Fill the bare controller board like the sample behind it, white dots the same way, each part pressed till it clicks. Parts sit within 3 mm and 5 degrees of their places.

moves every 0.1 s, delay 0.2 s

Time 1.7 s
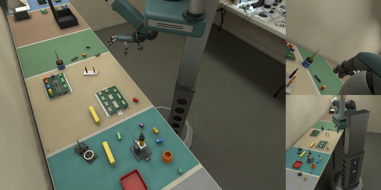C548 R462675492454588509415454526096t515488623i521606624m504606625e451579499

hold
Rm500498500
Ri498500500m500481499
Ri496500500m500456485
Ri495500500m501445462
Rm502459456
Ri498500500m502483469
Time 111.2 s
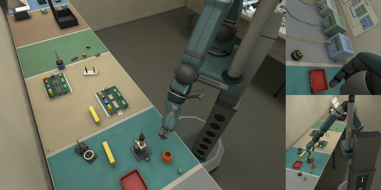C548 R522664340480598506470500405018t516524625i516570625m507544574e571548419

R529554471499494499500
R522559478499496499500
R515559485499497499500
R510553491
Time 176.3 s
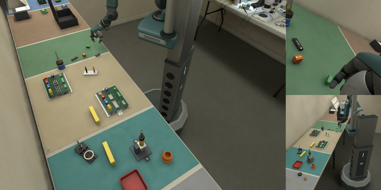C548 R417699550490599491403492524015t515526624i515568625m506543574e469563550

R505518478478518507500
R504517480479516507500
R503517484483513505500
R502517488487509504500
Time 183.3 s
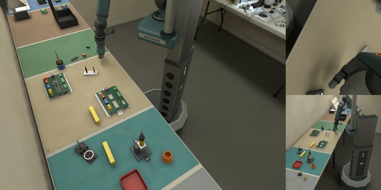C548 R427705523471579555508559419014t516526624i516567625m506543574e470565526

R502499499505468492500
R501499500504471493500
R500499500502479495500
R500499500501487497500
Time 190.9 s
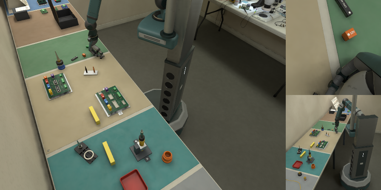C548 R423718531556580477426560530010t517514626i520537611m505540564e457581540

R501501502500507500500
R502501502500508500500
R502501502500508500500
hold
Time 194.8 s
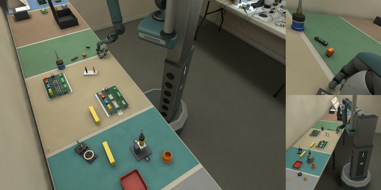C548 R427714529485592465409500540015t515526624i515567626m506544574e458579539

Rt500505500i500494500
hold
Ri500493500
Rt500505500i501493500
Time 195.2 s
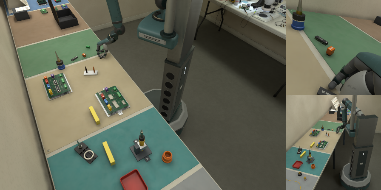C548 R427714529485592465409500540012t515527624i515565626m506544574e458579539

Ri501493500
Rt500504500i501492499
Rt500501500i501495499
Rt500505499i501493498
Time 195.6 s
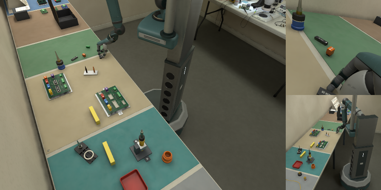C548 R426714529484592465409500540005t515532625i516559627m506544574e458579539

Rt500509497i501490496m500500497
Ri501489496
R500496500m500500497
R500487500m500500497
R502477490500497500500t501508498i502492497m500500497
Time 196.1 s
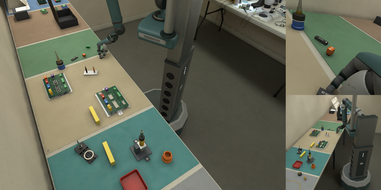C548 R427715529484592465409500540003t515532624i516557626m506544572e458579539

R507470474500492500500t501505499i501495499m500500497
R511471458501488500500t501504499i501496499m500500497
R514480445501484499500t501505499i501495499
R516490438501482499500t501506499i501493498
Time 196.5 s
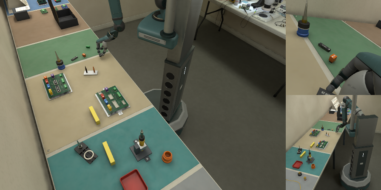C548 R428706524486593465407500536004t515532624i516557626m506544568e464570536

R516495435501481500500t501507498i501492497
R517498434500481500500t501508498m500501499
R518499433500482500500t501509497i501491497m500501498
R518500433500482500500t501510497m500501497
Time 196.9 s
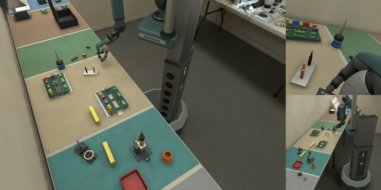C548 R434700500496593464401500511004t516532625i516557626m506544566e472564522

R518500433501482500500
R518500433501483500500
R518501433500484500500i502490497
R519502433500485500500
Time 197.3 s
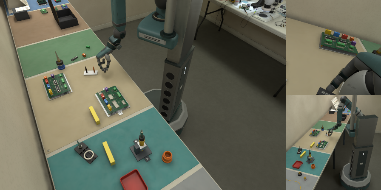C548 R440700476504594465401500488004t516533624i516557626m506545564e479565507

R519502434501486500500
R517505441501487500500
R514509451500490500500
R510513466500494500500
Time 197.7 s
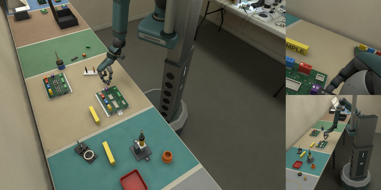C548 R449700446513594469407500463004t516533624i517557626m507545563e486568495

R505515483499497500500
R502512495
Rt501506498i500493497
Rt501504499i500495498m500499501
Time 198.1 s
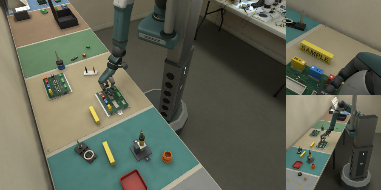C548 R453705431516595471412500453004t516533624i517557626m507545563e487574487

Rm500499502
Rm500499503
R500501499499501499500m500500503
R501501498498502499500
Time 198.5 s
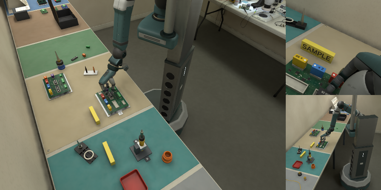C548 R453707431515594471412500453004t516532624i516557626m507544564e487575486

R502501498497502499500
R501501499498502499500
R500502499
R500503500
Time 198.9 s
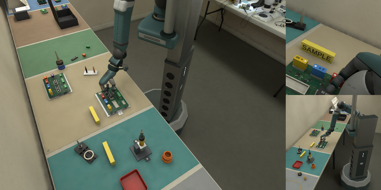C548 R453707430516593468411500455004t516532624i516557626m507544567e487576486

R500503500
R500504500
R500504500
R500504501
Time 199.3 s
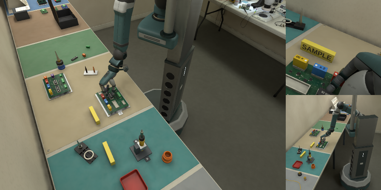C548 R453708430516593467410500456004t516532624i516557626m507544567e487577485

R500503501
Rt500506499
Rt500505499
Rt500507498i500494498
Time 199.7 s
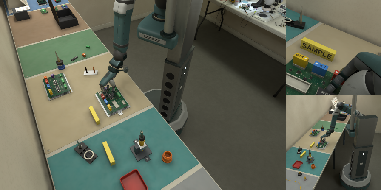C548 R453710430516593467410500456004t516532624i516557626m507544567e486578485

Rt501507498i501493498m500500499
Rt500504499i500497499
Rt500499500i501500500m500500501
Rt500498500i500502500m500500501
Rt500496500i500504500
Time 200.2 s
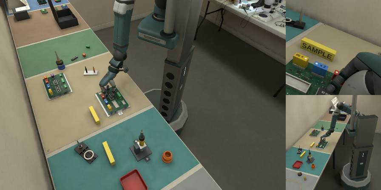C548 R453710430516593467410500456004t516532624i516557626m507544566e486578485

Rt500494500i499509500m500500502
Ri499509499
Rt500499500m500500502
Rt500502500i499504500m500500502
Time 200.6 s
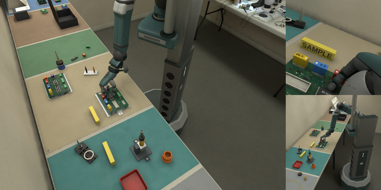C548 R453710430516593467410500456012t515527624i516563626m507544569e486578484

R499498499m500500502
R499495499m500500502
R500492500i499504501m500500502
R503490503i499504501
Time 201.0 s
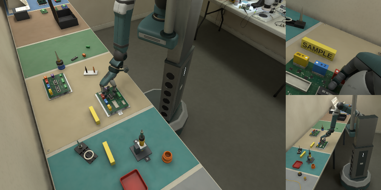C548 R454710430516593468410500456012t516527624i516564625m507544571e486578484

R504492504m499500502
R503496503i500499500
Ri500498500
hold
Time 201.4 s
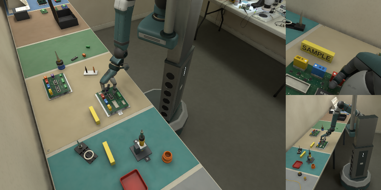C548 R454706431516593467410500456014t516528624i515568626m506544573e487575486

Ri500498500m500500501
Rt500506500i505491500
hold
Ri505494499
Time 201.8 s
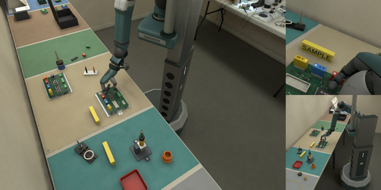C548 R455706431516593467410500456012t516528624i515566626m506544574e488575486

hold
hold
hold
hold
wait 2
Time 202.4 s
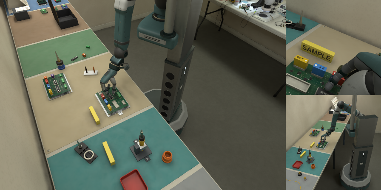C548 R455706431516593467410500456003t516533624i521559625m506544574e488575486

hold
R502501502
R504502504
R504502504
R502502502
R500508501
R500514500
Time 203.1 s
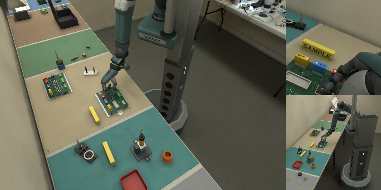C548 R456707432516593467410500456003t516533624i521559625m506544574e488575486

R501516501i500501501
R502520502i499502502
R503519502i498501502
R504517503
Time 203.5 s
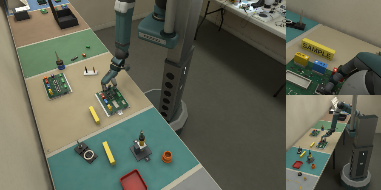C548 R455709432515593466410498456001t516533624i522555623m506544574e487577485

R504508504i497505503
R504499504i498509503
R503497503i498512503
R501496502i501512503
